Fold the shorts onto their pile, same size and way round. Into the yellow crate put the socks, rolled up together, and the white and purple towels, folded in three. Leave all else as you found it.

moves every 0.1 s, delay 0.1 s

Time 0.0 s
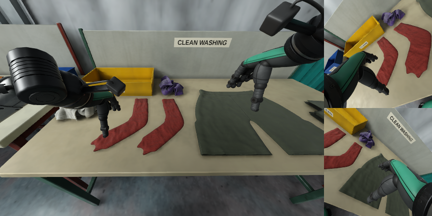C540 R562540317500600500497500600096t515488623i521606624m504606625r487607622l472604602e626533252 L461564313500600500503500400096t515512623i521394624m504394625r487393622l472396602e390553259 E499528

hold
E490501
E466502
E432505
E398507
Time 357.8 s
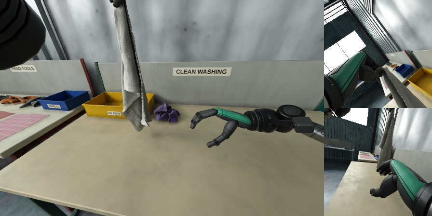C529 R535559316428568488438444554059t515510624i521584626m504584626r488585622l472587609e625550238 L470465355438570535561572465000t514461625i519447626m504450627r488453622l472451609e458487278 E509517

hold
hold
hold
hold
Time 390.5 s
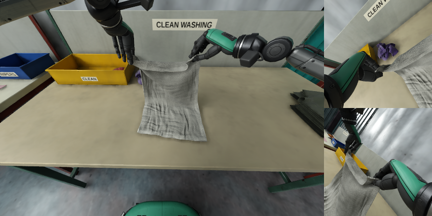C546 R534537356451572549449431551000t515536626i522551626m504548626r488547622l472549609e623538258 L473541356500600505501505400000t515462625i519447626m504451626r488453622l472451609e406513279 E500534

R500517521500503499500 L500517521e507505506
R500517521500502499500 L500517521e509504507
R500516521499502499500 L500516521
R499517521499503499500 L501517521501500500500
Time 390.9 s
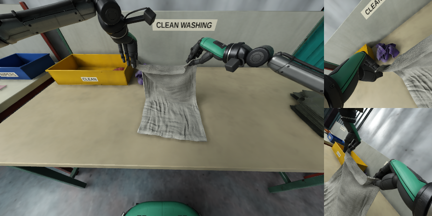C546 R534545365453573550450432553000t515536626i522551626m504548626r488547622l472549609e619540264 L473548365500600505501505400000t515462625i519447626m504451626r488453622l472451609e410516282 E500534

R500516522i498486494 L500517521
R500516522500503499500 L500516521502500500500
R500516522499503499500 L500516522
R499516521 L501516522502501499500
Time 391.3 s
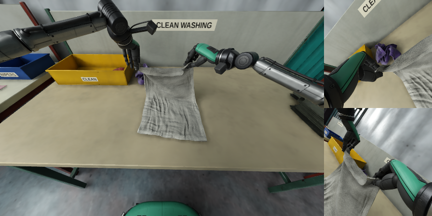C546 R534552374456574550451433556000t516537626i524551626m504548626r488547622l472549609e615543269 L473555374500600506501506400000t515462625i519447626m504451626r488453622l472451609e414519285 E500534

R500516522499502499500 L500516522
R500516523499503499500 L500515522502500500500
R500514522 L500514522
R500514520500503500500 L500514521502500500500e515504507
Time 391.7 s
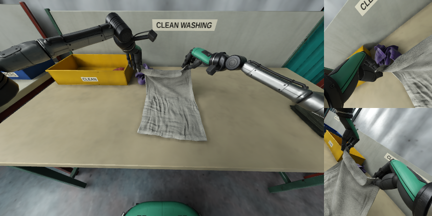C546 R534559383458576550452435558000t516537626i525551626m504548626r488547622l472549609e609546274 L473562383500600508500508400000t515462625i519447626m504451626r488453622l472451609e419523289 E500534

R500512519 L501512519
R500510515500502499500 L501508515
R500506511 L500506510
R500502505500501499500 L499503505
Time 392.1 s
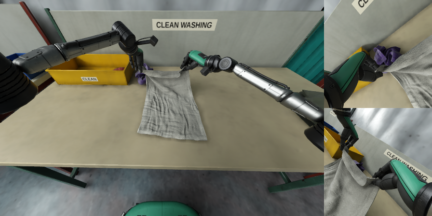C546 R533564391460576551454435560000t516537626i525551626m504548626r488547622l472549609e603549278 L473567391500600509500509400000t515462625i519447626m504451626r488453622l472451609e425525291 E500534

R500500501 L500501501501500500500
hold
hold
hold
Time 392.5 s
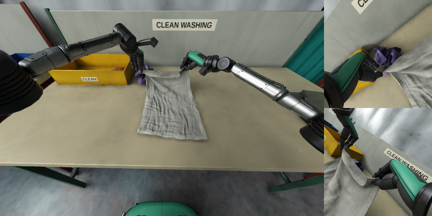C546 R534565392461576551454435561000t516537626i525551626m504548626r488547622l472549609e602549279 L473568393500599510500510401000t515462625i519447626m504451626r488453622l472451609e426525292 E500534

hold
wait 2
R502500497500499500500 L502498497499500500500
R503500495500497500500 L503498495498500500500
R506500492500495500500 L505497492497500500500
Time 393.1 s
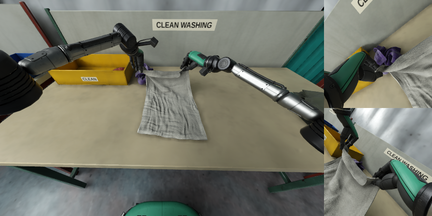C546 R534565392460576551453436560000t516537626i525551626m504548626r488547622l472549609e602550279 L473568392500600509500509400000t515462625i519447626m504451626r488453622l472451609e426525292 E500534

R507499489500493500500 L507498489496500500500
R508499487500492500500 L507498486495500500500
R508499485500491500500 L507499486494500500500
R507499485500491500500e506504493 L506499486494500500500
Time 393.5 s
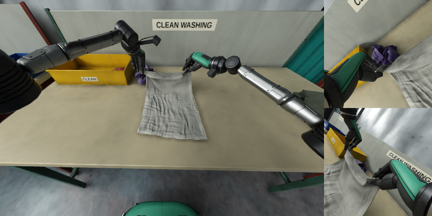C546 R537565387456576547447435555000t516537626i525551626m504548626r488547622l472549609e604553277 L476567387500600504500504400000t515462625i519447626m504451626r488453622l472451609e426524292 E500534

R506501485499491500500 L506501485494500500500
R505503485499492499500t501526490 L505502485494500500500
R505505485499492499500 L504504485494500500500
R505506485499491499500 L504506485494500500500
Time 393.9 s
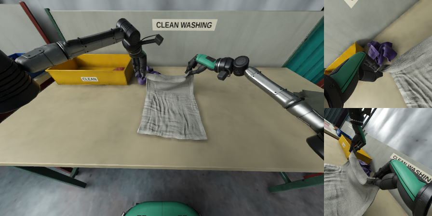C546 R539566381451577541440436549000t516537626i525551626m504548626r488547622l472549609e606555274 L478568381500600495500495400000t515462625i519447626m504451626r488453622l472451609e426524291 E500534

R505508485499491499500 L503507485494500500500
R504509486499491499500 L503508485494500500500
R503510486499491499500 L503509486494500500500
R503510486499491499500 L503509486494500500500
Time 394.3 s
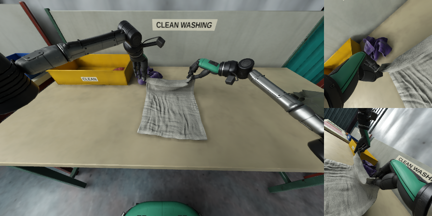C546 R541569375448578534434438542000t516538626i525551626m504548626r488547622l472549609e607557272 L480571375500599487500487401000t515462625i519447626m504451626r488453622l472451609e425525291 E500534

R503511486499491499500 L502509487494500501500e500499500
R503510487499492499500 L501509487494500501500
R502510488499493499500 L502509488494500500500
R502510488500493499500 L502510488494500500500
